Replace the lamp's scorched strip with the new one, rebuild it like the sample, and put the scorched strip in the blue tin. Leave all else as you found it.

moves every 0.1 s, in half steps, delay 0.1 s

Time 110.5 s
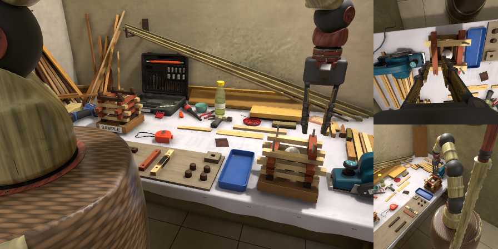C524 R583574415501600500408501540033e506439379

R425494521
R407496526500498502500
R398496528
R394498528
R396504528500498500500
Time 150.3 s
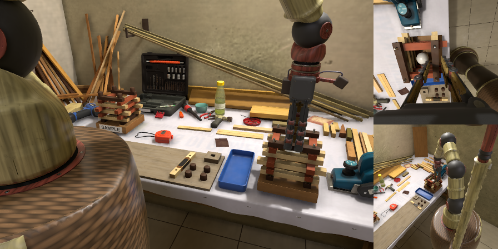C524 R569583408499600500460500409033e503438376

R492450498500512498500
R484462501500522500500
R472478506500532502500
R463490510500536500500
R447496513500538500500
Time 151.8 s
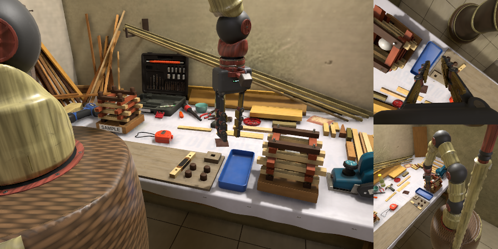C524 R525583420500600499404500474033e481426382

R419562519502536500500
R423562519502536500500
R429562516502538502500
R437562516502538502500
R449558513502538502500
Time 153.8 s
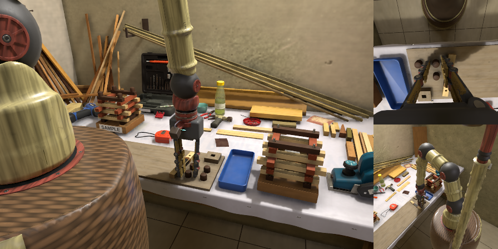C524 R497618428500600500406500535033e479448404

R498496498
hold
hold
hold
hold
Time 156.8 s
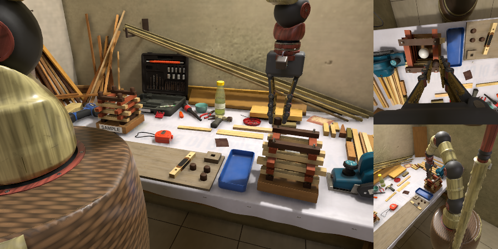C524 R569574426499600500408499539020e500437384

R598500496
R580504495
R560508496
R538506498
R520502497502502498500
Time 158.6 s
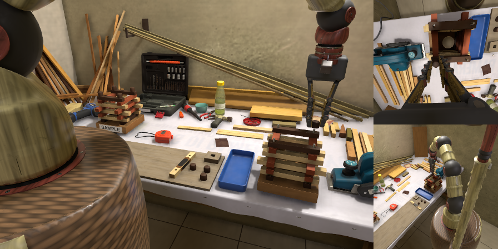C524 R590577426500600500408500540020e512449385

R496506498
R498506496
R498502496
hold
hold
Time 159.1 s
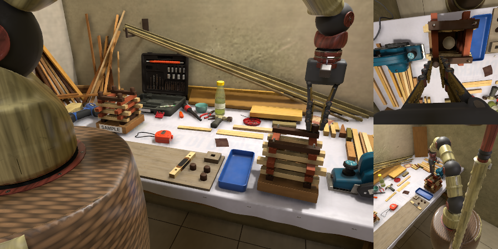C524 R590579426500600499408500540020e513450385

hold
hold
hold
R496494498
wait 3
R498498496
R498502496
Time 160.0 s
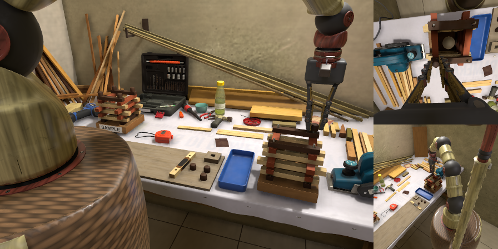C524 R590579426500600499408500540020e513450385

R498506498
R496508498
R496508498
R496512498
R496516498
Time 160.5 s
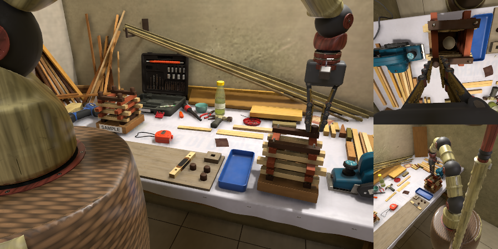C524 R590580426500600500408500540020e513451385

R496518498500500500500
R496522498
hold
R500498500
R498498498
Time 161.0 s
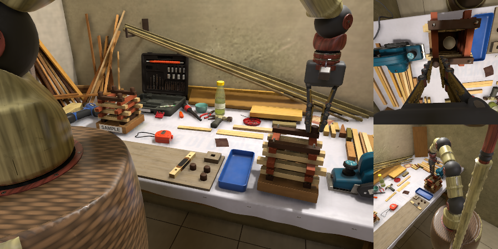C524 R590581426500600500408501540020e514452386

hold
hold
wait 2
R498496498
hold
hold
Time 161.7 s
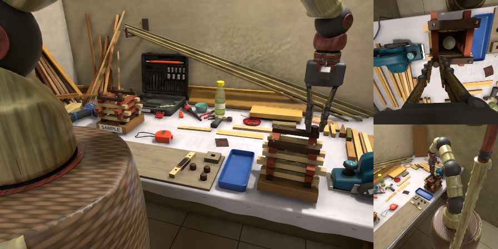C524 R590581426500600499408500540020e513451385

hold
hold
hold
hold
hold
R498496498500500500514
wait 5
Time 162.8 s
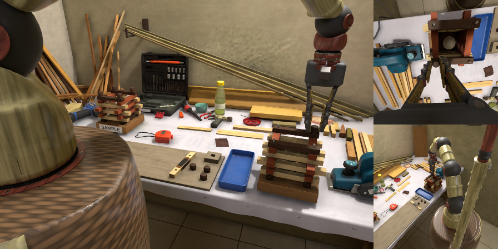C524 R590581426500600499408500540029e513451385

R496496496
hold
hold
R498492498
R498486498
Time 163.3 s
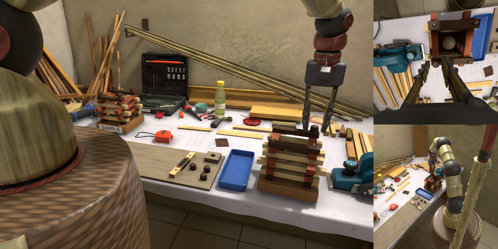C524 R590580426500600499408500540034e513451385

R496470498
R492454498
R484452499
R472464502
R450480505500498500500
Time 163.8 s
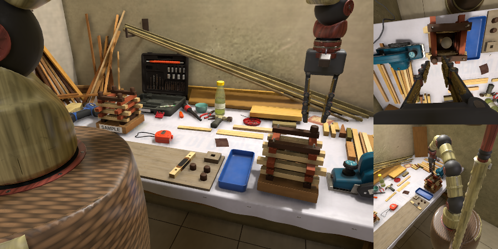C524 R588572426500600499408500540034e510446384

R428490508
R409496512500498500500
R399494512
R393496513502498500500
R393496513502496502500
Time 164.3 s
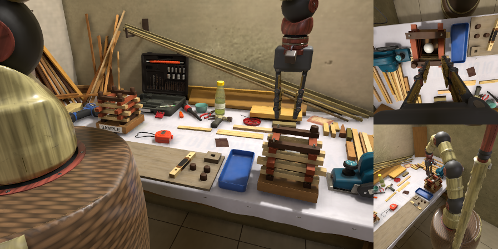C524 R567571429501600500408501539034e499436385

R393504513
R395514512500498502500
R401530512500498502500
R407548512500498502500
R412562509500498502500
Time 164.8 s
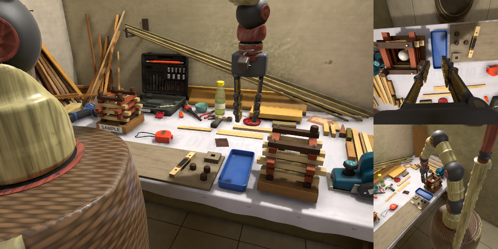C524 R537577434501600500407501536034e484429388

R416566509
R418568509
R418570509
R420570509502498500500
R420570509
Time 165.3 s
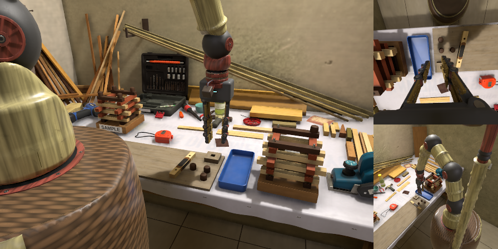C524 R518595436500600500407500536034e481435395

R428566506
R440558506
R456538505
R472518502
R486504499
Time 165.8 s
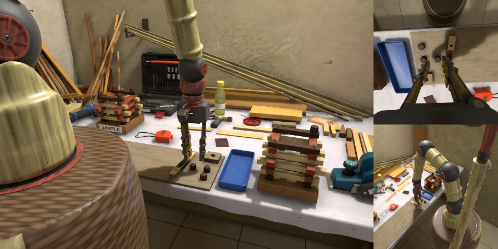C524 R502610439501600500406501535034e477444405

R494498498
hold
hold
hold
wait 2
R500496498
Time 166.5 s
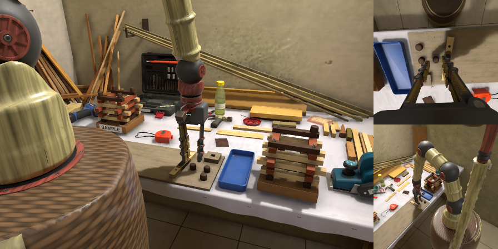C524 R501610439500600500406500535034e477444405

hold
hold
R498500498
R498514498500498500500
R498530498
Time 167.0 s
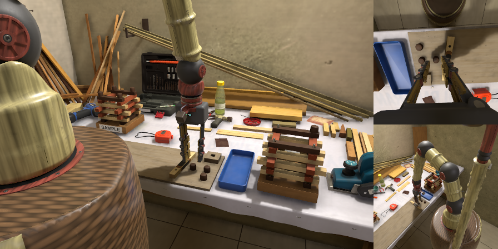C524 R502612439500600500406500535034e478445406

R498534498498500502500
R498528498
R500518498
R498508498500500498466
hold
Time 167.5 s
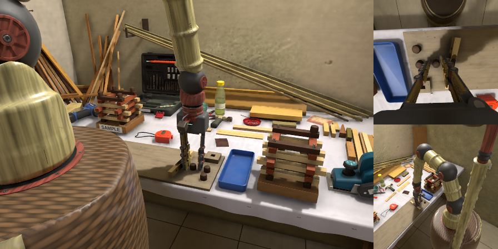C524 R502619439499600500406500535034e480451409

R496494496
hold
hold
hold
hold
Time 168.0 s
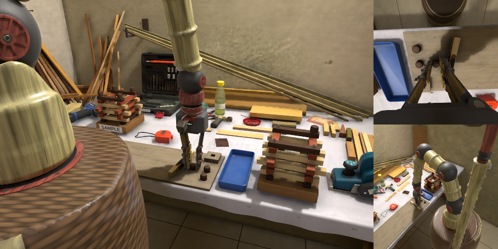C524 R502618439500600500406500535021e480451409

hold
hold
hold
hold
hold
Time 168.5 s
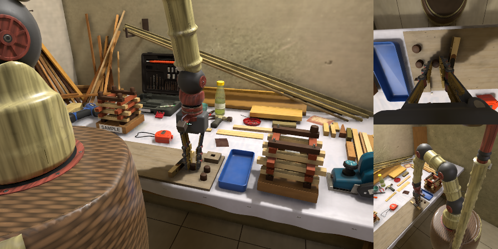C524 R502618439500600500406500535020e480451409

R498488498
R498472498
R502444496
R508418494
R523404487
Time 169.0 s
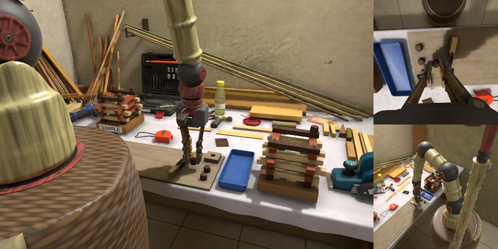C524 R503608438500600500406500535020e477442404

R539402480
R556408473500502502500
R568414468
R574418465498502500500
R576422463498504498500
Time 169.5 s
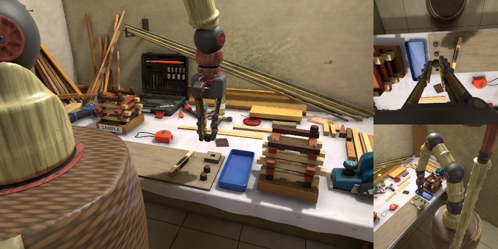C524 R516587432499600501406499535020e477430392

R578428461
R582436459
R592454456498502500500
R597474452498504500500
R601488452
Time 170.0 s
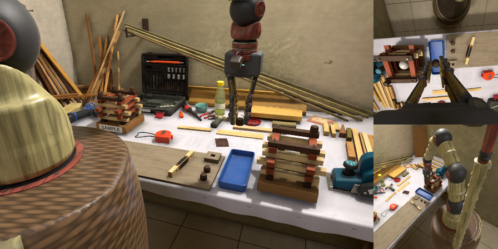C524 R541571421499600500408499538020e484424379

R601494452500502498500
R599496452500502496500
R595498452
R591504454500502498500
R584512459
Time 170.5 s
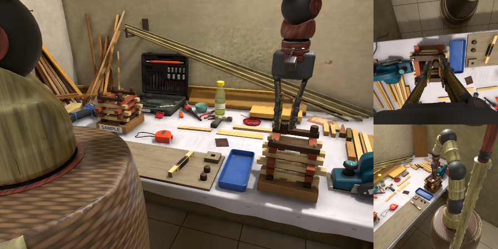C524 R567571409499600501408499540020e498431374

R570520466
R553520475
R529514484
R513504489
hold
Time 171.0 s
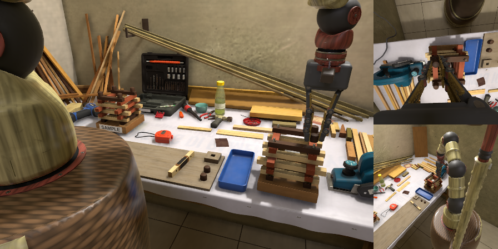C524 R580576403499600500408499540020e506438372

hold
R498498498
hold
hold
hold
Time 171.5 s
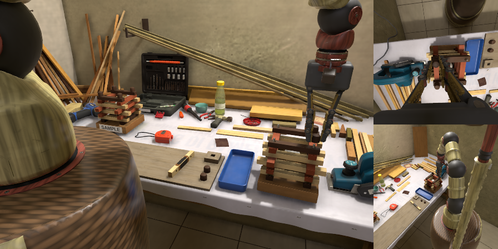C524 R580576403500600500408499540020e506438372

hold
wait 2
R498500498
R498504500498500498500
R496508498
R496508498
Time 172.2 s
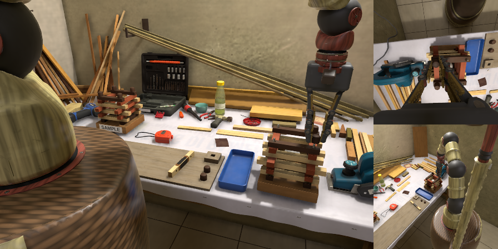C524 R580577403500600500408500540020e507438373

R496506498
R498504498
R498502498
R498500498
hold
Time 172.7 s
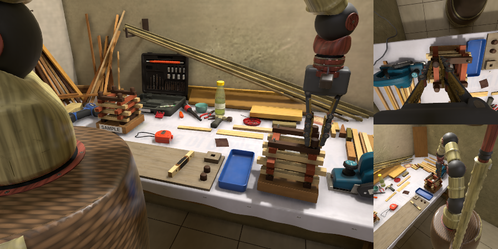C524 R580579403500600499408500540020e507439373

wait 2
R498500498
R498506498
R498508498
R498508498
R498512498
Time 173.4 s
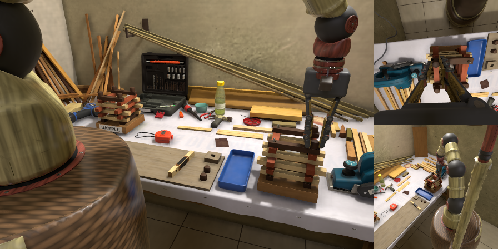C524 R580581403500600499408500540020e508440374

R498516498
R498522498
R498526498
R500498498
hold
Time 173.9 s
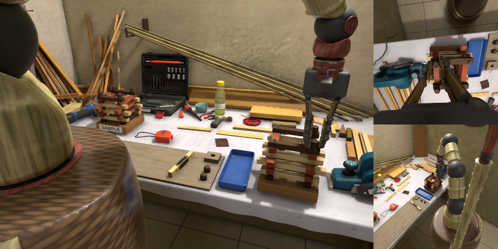C524 R580581403500600499408501540020e509441374

hold
hold
hold
hold
R496496498502500500514
